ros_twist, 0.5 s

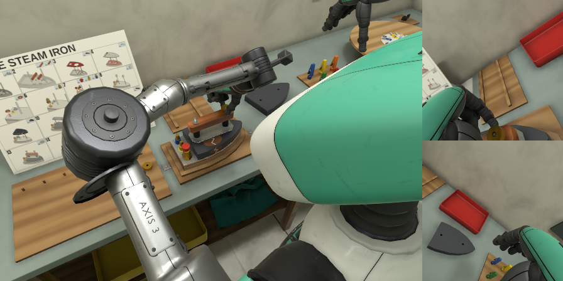R 382 -416 303, 0 0 -100, 98 -20 0, 96, tips 15 -12 123, 21 106 124, 4 106 125, -13 107 122, -28 104 102. L 500 -142 148, 6 0 -100, -100 5 -6, 7, tips 8 -32 123, 16 -63 125, 7 -45 63, -10 -43 56, -22 -42 51. Base. Camera 73 240 655, 53 -40 -75, -63 -78 -2

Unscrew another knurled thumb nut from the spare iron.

right_twist: {linear: {x: 0.000, y: 0.000, z: 0.000}, angular: {x: 0.00, y: 0.00, z: 0.00}}
right_gripper: {position: 0.096}
right_thumb: {thumb_x: 0.000, thumb_y: 0.000, thumb_z: 0.000}
right_index: {index_x: 0.000, index_y: 0.000, index_z: 0.000}
right_middle: {middle_x: 0.000, middle_y: 0.000, middle_z: 0.000}
right_ring: {ring_x: 0.000, ring_y: 0.000, ring_z: 0.000}
right_little: {little_x: 0.000, little_y: 0.000, little_z: 0.000}
left_twist: {linear: {x: 0.000, y: -0.001, z: 0.000}, angular: {x: 0.00, y: 0.00, z: 0.03}}
left_gripper: {position: 0.000}
left_thumb: {thumb_x: 0.000, thumb_y: 0.000, thumb_z: 0.000}
left_index: {index_x: 0.000, index_y: 0.000, index_z: 0.000}
left_middle: {middle_x: 0.000, middle_y: 0.000, middle_z: 0.000}
left_ring: {ring_x: 0.000, ring_y: 0.000, ring_z: 0.000}
left_little: {little_x: 0.000, little_y: 0.000, little_z: 0.000}
cmd_vel: {linear: {x: 0.000, y: 0.000}, angular: {z: 0.000}}
